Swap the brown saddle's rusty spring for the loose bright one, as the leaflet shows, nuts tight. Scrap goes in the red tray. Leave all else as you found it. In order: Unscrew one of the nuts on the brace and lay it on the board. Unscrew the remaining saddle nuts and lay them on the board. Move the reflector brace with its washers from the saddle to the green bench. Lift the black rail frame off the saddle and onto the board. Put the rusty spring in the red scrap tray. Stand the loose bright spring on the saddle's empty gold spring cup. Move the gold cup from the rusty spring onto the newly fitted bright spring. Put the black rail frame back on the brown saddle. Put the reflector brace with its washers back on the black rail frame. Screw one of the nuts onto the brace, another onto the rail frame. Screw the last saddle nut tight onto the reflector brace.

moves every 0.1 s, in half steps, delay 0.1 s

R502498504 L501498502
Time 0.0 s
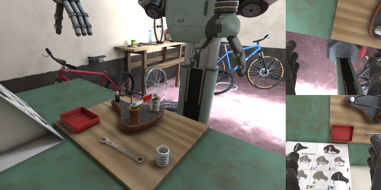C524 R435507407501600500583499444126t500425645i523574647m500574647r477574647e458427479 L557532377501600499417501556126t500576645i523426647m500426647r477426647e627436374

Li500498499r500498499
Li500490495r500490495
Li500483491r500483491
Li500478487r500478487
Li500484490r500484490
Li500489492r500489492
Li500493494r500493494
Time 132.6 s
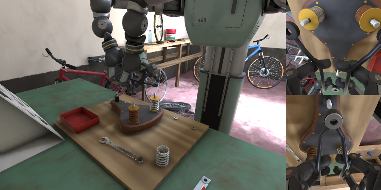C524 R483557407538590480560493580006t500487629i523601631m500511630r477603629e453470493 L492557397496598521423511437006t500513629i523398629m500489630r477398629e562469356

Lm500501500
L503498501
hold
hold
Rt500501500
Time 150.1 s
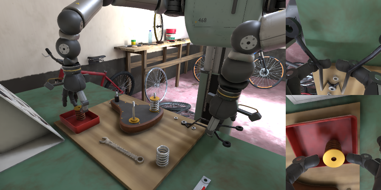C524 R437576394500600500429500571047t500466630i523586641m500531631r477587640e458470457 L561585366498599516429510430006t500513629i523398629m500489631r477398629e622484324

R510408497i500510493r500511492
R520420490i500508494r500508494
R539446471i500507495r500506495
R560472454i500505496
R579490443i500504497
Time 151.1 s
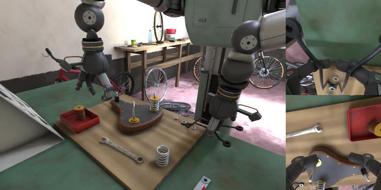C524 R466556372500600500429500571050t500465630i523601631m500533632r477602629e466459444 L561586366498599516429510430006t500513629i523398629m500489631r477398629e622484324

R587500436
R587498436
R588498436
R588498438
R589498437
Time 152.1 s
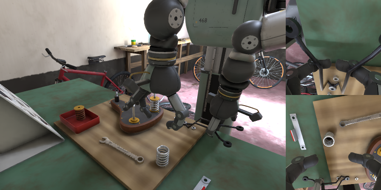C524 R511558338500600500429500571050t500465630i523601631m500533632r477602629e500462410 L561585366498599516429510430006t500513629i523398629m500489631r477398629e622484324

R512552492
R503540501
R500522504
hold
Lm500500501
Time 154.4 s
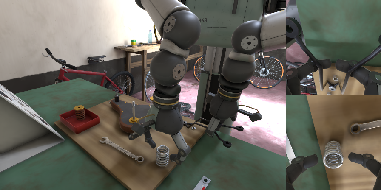C524 R512582338500600500429500570050t500465630i523601631m500533632r477602629e506478406 L561586366498599516429510430006t500513629i523398629m500489630r477398629e622484324

Rm500497499
Rm500495499
Rt500504499m500494499
R500498504500502500500t500506500m500495500
Rm500495500
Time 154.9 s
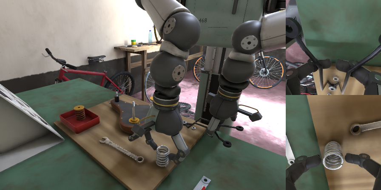C524 R512582338500600500428500570038t500470629i523600631m500526631r477602629e506478406 L561585366498599516429510430006t500513629i523398629m500489630r477398629e622484324

Rm500495500
R500498504500502500500t500499499m500499499
R500492504t500500499i500501499m500496498r500498502
R502480504t500503498i500498502m500493497r500495504 Lm500501500
R500470504t500504498i500494505m500492497r500494505
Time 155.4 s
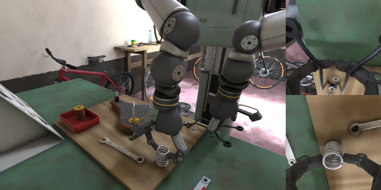C524 R512582338500600500429500571032t500473629i523600631m500523631r477602629e505478406 L561586366498599516429510430006t500513629i523398629m500489630r477398629e622484324

R500468504t500506498i500493506m500492497r500494505
R500474504t500506498i500493505m500492497r500494505
Ri500494504r500493505
Ri500496503r500493505
Ri500494503r500493504
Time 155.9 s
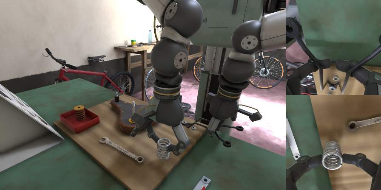C524 R513575338500600500429500571030t500474629i523591638m500521630r477594636e504474407 L561585366498599516429510430006t500513629i523398629m500489631r477398629e622484324

Ri500495503r500493504
R499488503i500497502r500493504
R500474504i500496502r500493504
R500450504r500493504 Lt500500499
R500422504i500498501r500494503
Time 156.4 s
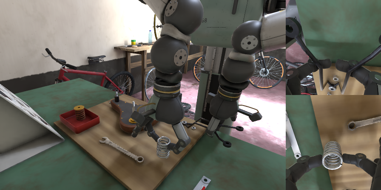C524 R512573338500600500429500571030t500474629i523586642m500521630r477584642e504473407 L561586366498599516429510430006t500513629i523398629m500489631r477398629e622484324

R497408508i500498501
R493414517
R484428535 Lm500500499
R472454556e445458543
R462478575500500500500e431468555
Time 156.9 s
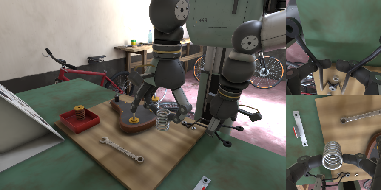C524 R511552341500600500429500571030t500474629i523582644m500521630r477578645e498459412 L561586366498599516429510430006t500513628i523398629m500489631r477398629e622484324

R453490589e421478566 Lt500500501
R452496596e423486570
R454498595e431488573
R455498589 Lm500500501
R458498581
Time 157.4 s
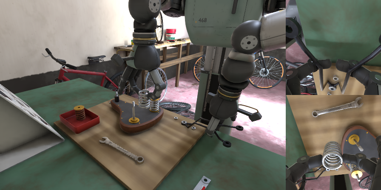C524 R499550364500600500429500571030t500474629i523582644m500521630r477578645e478452431 L561585366498599516429510430006t500513629i523398629m500489630r477398629e622484324

R468502565
R480504541
R491504518 Lt500500499
hold
Lt500499499m500500499
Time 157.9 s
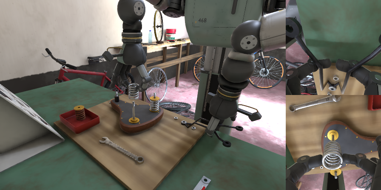C524 R491551378500600500429500571030t500474629i523582644m500521630r477578645e469452443 L561585366498599516429510430007t500513629i523398629m500489631r477398629e622484324

hold
R502498504
R502506504
R499524503
R499548503
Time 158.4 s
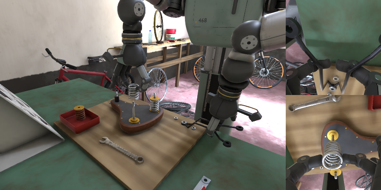C524 R492552378500600500429500571030t500474629i523582644m500521630r477578645e469452443 L561585366498599516429510430006t500513629i523398629m500489630r477398629e622484324

R499570503
R501572502
R501556502 Lm500501500
R501532502
R502512504
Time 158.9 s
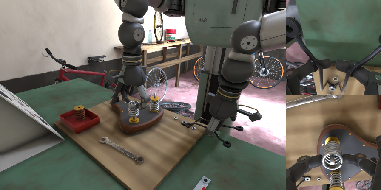C524 R491568378500600501429500571030t500474629i523582644m500521630r477578645e468462439 L561586366498599516429510430006t500513629i523398629m500489630r477398629e622484324

hold
hold
hold
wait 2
R503498501
hold
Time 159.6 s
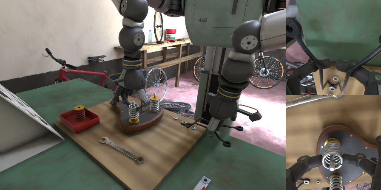C524 R491570378500600500429500571030t500474629i523582644m500521630r477578645e468463439 L561585366498599516429510430006t500513629i523398629m500489631r477398629e622484324

R503498501
hold
hold
R499504503
R499508503
R499510503
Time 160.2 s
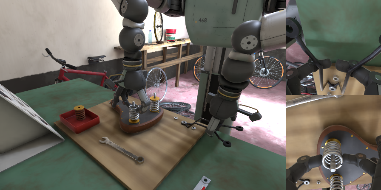C524 R491570378500600500429500571030t500474629i523582644m500521630r477578645e468463439 L561585366498599516429510430006t500513629i523398629m500489631r477398629e622484324

R501510502
R501506502
hold
hold
R499498503498498501500t500504498i500499500m500493498 Lm500500499
Rt500502499m500497499
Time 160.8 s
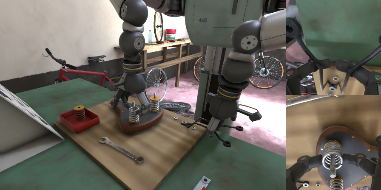C524 R491572378500600500429500571029t500474629i523582644m500521630r477578645e468464438 L561585366498599516429510430006t500513629i523398629m500489631r477398629e622484324

Rt500499500i500501500m500501500
R502500504i500501500
Rt500499500m500501500
R502496504t500499500m500501500
R501482502500502500500t500497500m500502500
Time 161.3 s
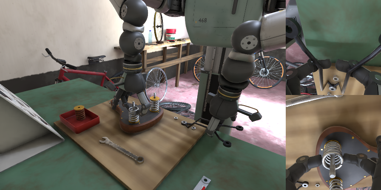C524 R491572378500600500429500570033t500473629i523582644m500523631r477578645e468464439 L561585366498599516429510430006t500513629i523398629m500489630r477398629e622484324

R501462502t500493500i500506497m500508500r500507497
R499438503t500491503i500511493m500510501r500514492 Lm500500501
R494428505t500494502i500514490m500508501r500516491
R474442511t500497501r500513491e497464521
R453468517i500509493r500512491e491478527
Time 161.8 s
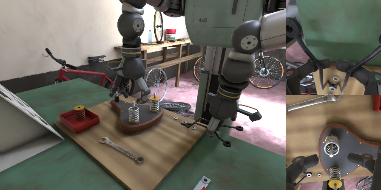C524 R490559378500600499429500571049t500465630i523590639m500532631r477592638e468458442 L561585366498599516429510430006t500513629i523398629m500489631r477398629e622484324

R425488524r500505495e482492536
R404496532502500499500i500506495r500509493 Lm500501499
R394498535i500505496
R394498535
R396498534
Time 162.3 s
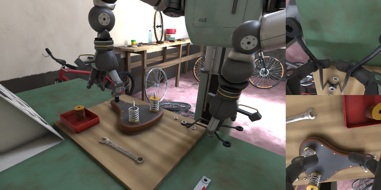C524 R467557385500600500429500571050t500465630i523595636m500533632r477600631e463455452 L561585366498599516429510430006t500513629i523398629m500489631r477398629e622484324

R398498533i500504497r500502498
R402502531i500504497
R413510528i500504497
R437530521i500504496
R462550514e492546493
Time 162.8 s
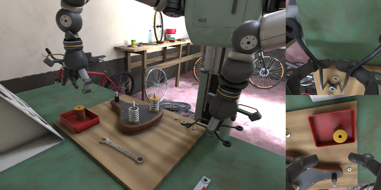C524 R440559393500600500429500571050t500465630i523600632m500533632r477601631e459457460 L561585366498599516429510430006t500513629i523398629m500489631r477398629e622484324

R485550505e495544489
R497542504
R504520500
Lt500500501
R503498501
